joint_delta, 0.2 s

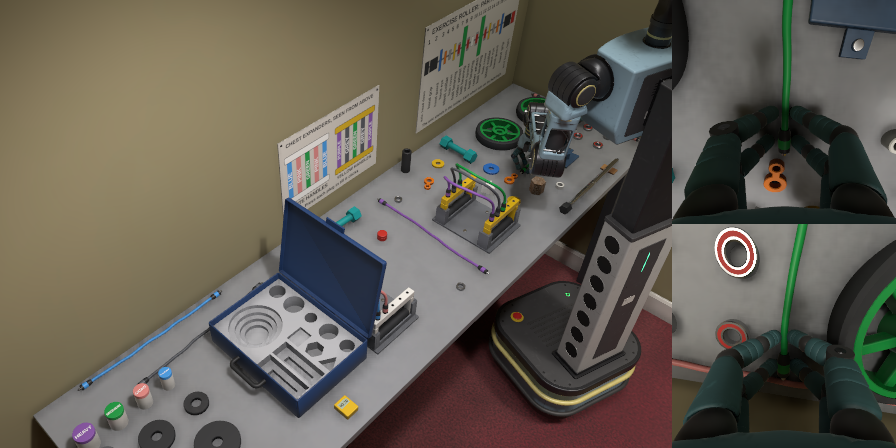R joints 40 34 -58 53 59 -67 -19, 502 -317 17, -2 3 -100, 84 54 0, 5, tips 18 -10 131, 19 11 132, -19 14 132, -19 -14 132. L joints 3 -1 -36 85 2 -86 60, 357 29 16, 2 -3 -100, -91 -41 -1, 11, tips 19 14 131, 19 -13 131, -19 -19 132, -19 16 131. Torso joints 818. Base. Camera -978 1432 1447, 65 -33 -68, -45 -89 0

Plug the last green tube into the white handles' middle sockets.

R500496501490504501494495t500506499i500493499m500500500r500501500 L499500501496504505498492t500496500i500505500m500506499r500494500 B500500500
